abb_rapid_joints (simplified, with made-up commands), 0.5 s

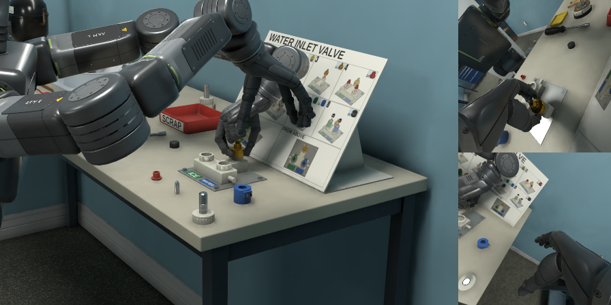R joints 118 53 -84 102 -91 76 -151, 532 -206 201, 0 0 -100, 92 38 0, 96, tips 15 -12 123, 21 106 124, 4 106 125, -13 107 122, -28 104 102. L joints 111 5 -118 44 136 -114 -151, 532 102 53, 0 -1 -100, 99 -13 0, 22, tips 11 -29 123, 24 -69 126, 5 -63 125, -11 -43 56, -22 -42 51. Torso joints 197. Camera 261 -1452 564, 15 94 -31, 99 -16 1
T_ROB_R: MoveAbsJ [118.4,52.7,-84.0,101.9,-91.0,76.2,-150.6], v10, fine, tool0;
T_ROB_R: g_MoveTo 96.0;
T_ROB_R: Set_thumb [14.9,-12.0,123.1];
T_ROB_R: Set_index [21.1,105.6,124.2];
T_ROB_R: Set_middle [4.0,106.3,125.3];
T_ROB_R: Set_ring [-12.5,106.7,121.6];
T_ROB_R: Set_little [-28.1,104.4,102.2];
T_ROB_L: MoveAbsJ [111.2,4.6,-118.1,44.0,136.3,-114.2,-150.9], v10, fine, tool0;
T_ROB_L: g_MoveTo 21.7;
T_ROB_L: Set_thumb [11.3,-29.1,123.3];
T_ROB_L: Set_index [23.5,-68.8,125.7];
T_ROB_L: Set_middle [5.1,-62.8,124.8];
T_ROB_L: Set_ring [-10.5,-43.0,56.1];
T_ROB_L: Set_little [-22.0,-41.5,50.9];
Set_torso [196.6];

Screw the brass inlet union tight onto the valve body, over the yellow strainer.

T_ROB_R: MoveAbsJ [118.4,52.8,-84.0,101.9,-91.0,76.2,-150.6], v10, fine, tool0;
T_ROB_L: MoveAbsJ [111.1,4.7,-118.4,43.5,136.0,-114.6,-151.0], v20, fine, tool0;
T_ROB_L: g_MoveTo 29.9;
T_ROB_L: Set_thumb [11.1,-23.3,123.5];
T_ROB_L: Set_index [24.7,-74.1,126.0];
T_ROB_L: Set_middle [5.6,-68.9,125.3];
T_ROB_L: Set_ring [-10.8,-43.2,56.0];
T_ROB_L: Set_little [-21.4,-41.1,51.3];
